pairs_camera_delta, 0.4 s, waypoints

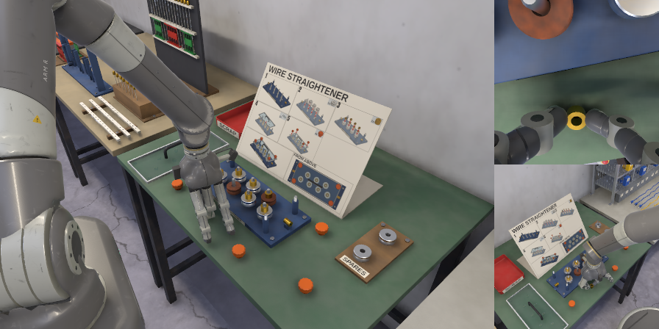R -111 113 1027, 4 80 59, 41 53 -74, 16, tips 0 -21 175, 30 105 172, 0 18 178, -30 102 173. Base. Camera 725, -4 -80 -60

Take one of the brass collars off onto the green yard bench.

position x=+0 y=+0 z=+0 grip=+10 thumb thumb_x=+0 thumb_y=-7 thumb_z=+0 index index_x=+0 index_y=+1 index_z=-1 middle middle_x=+0 middle_y=+7 middle_z=+0 ring ring_x=+0 ring_y=+1 ring_z=+0 | base forward=+0 left=+0 turn_left=+0.0
